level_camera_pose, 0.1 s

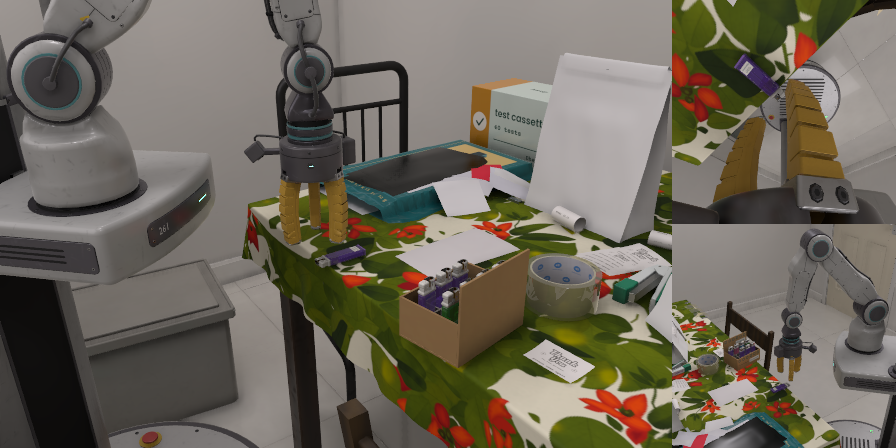R -47 385 827, -1 100 0, 2 0 -100, 51. Camera 441, -2 41 91, 100 4 0
R488596457499600500502500400051

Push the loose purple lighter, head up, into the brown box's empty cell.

R489598458500600500501500400050
